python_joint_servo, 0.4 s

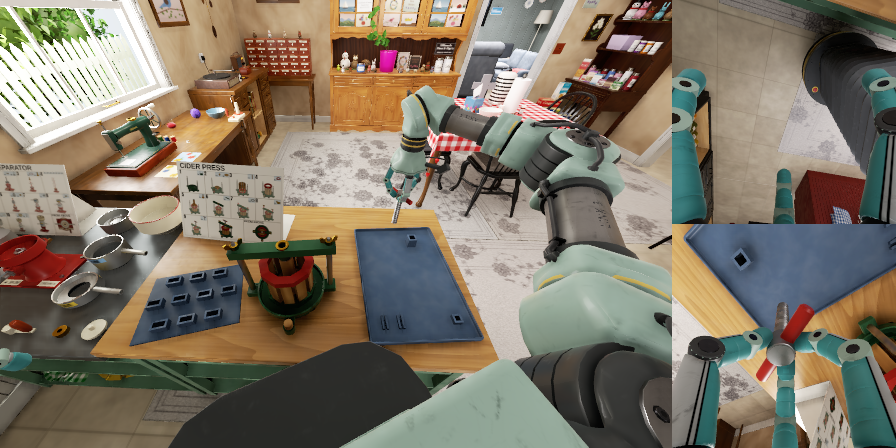R joints 100 55 -95 81 -123 115 71, 536 -409 279, 0 -1 -100, -12 99 -1, 19, tips 0 -20 146, 12 10 144, -13 10 144. L joints 101 80 -69 131 -126 147 -73, 293 381 364, 0 0 -100, 36 -93 0, 142, tips 0 82 147, 71 -41 147, -71 -41 147. Torso joints 429. Base. Head -22 43. Camera 100 -28 674, 68 -27 -68, -37 -93 0
right.servo_j([1.739, 0.966, -1.658, 1.406, -2.155, 2.001, 1.231])
right.gripper.move(0.019)
right.move_thumb(0.000, -0.020, 0.146)
right.move_index(0.012, 0.010, 0.144)
right.move_middle(-0.013, 0.010, 0.144)
left.servo_j([1.766, 1.401, -1.208, 2.286, -2.199, 2.568, -1.274])
left.gripper.move(0.142)
left.move_thumb(0.000, 0.082, 0.147)
left.move_index(0.071, -0.041, 0.147)
left.move_middle(-0.071, -0.041, 0.147)
torso.move(0.429)
base.move(0.000, 0.000, 0.000)
head.move(-0.377, 0.753)

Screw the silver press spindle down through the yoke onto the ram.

right.servo_j([1.908, 0.801, -1.669, 1.523, -2.084, 2.136, 0.965])
right.gripper.move(0.004)
right.move_thumb(0.000, 0.000, 0.136)
right.move_index(-0.005, -0.004, 0.132)
right.move_middle(0.004, -0.005, 0.132)
left.servo_j([1.766, 1.401, -1.207, 2.287, -2.198, 2.568, -1.272])
